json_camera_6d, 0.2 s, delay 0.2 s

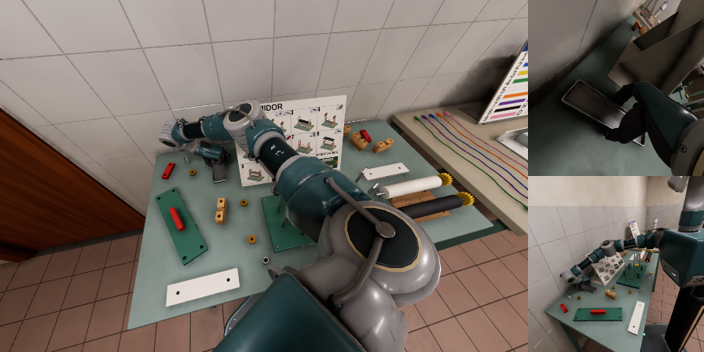R -201 -59 770, 4 59 81, 97 -21 10, 55, tips 15 11 124, 24 81 125, 6 82 125, -10 40 66, -21 39 60. Base. Head -44 53. Camera 601, 0 -59 -80
{"arm": {"position": [-0.201, -0.059, 0.770], "rotation": [-0.231, -0.781, 0.580, 0.972, -0.210, 0.104], "gripper": 0.055, "thumb": [0.015, 0.011, 0.124], "index": [0.024, 0.081, 0.125], "middle": [0.006, 0.082, 0.125], "ring": [-0.010, 0.040, 0.066], "little": [-0.021, 0.039, 0.060]}, "base": [0.000, 0.000, 0.000], "head": [-0.761, 0.931]}

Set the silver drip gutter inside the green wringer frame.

{"arm": {"position": [-0.202, -0.060, 0.769], "rotation": [-0.232, -0.781, 0.579, 0.972, -0.210, 0.105], "gripper": 0.038, "thumb": [0.016, 0.021, 0.124], "index": [0.024, 0.076, 0.125], "middle": [0.006, 0.077, 0.125], "ring": [-0.010, 0.040, 0.064], "little": [-0.021, 0.039, 0.058]}, "base": [0.000, 0.000, 0.000], "head": [-0.760, 0.931]}
